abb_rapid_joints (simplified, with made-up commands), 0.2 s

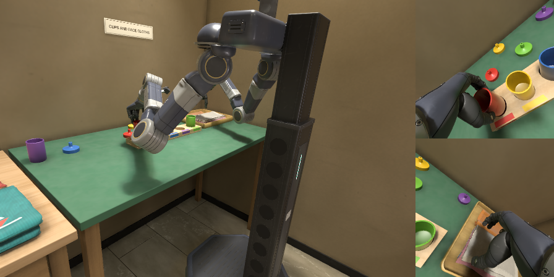R joints 22 37 -9 92 13 -92 -8, 568 -300 137, 0 0 -100, 100 0 0, 76, tips 15 1 124, 24 92 126, 6 92 125, -10 41 66, -22 39 60. L joints 47 41 -68 104 21 -84 33, 521 180 98, 0 0 -100, -100 0 0, 49, tips 15 -14 124, 23 -78 125, 6 -79 125, -10 -43 56, -22 -42 51. Torso joints 576. Base. Camera -380 798 417, 59 -74 -33, -77 -64 7
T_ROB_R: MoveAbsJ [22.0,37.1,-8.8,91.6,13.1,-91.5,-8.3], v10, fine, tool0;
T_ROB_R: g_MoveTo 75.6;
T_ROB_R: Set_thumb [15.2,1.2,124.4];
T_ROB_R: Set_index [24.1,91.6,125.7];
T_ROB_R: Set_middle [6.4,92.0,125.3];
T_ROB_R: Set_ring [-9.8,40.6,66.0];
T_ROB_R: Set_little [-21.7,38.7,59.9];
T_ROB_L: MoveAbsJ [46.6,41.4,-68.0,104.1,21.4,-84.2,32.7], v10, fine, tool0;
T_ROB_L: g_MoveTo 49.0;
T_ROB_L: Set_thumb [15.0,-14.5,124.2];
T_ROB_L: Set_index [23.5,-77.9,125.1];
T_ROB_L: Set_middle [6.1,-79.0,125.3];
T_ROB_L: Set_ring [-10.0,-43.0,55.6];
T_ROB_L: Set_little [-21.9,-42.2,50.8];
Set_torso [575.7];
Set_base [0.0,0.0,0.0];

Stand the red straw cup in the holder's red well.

T_ROB_R: g_MoveTo 76.2;
T_ROB_R: Set_thumb [15.3,1.3,124.4];
T_ROB_R: Set_index [24.0,91.8,125.6];
T_ROB_R: Set_middle [6.3,92.5,125.3];
T_ROB_R: Set_ring [-9.9,40.6,65.5];
T_ROB_R: Set_little [-21.5,38.7,60.0];
T_ROB_L: MoveAbsJ [47.1,40.7,-68.5,103.9,20.8,-83.5,32.4], v30, fine, tool0;
T_ROB_L: g_MoveTo 34.0;
T_ROB_L: Set_thumb [16.0,-28.6,122.3];
T_ROB_L: Set_index [23.1,-70.5,124.2];
T_ROB_L: Set_middle [6.2,-71.4,123.9];
T_ROB_L: Set_ring [-10.3,-42.4,55.7];
T_ROB_L: Set_little [-21.3,-41.7,51.1];
Set_base [0.0,-0.1,0.0];
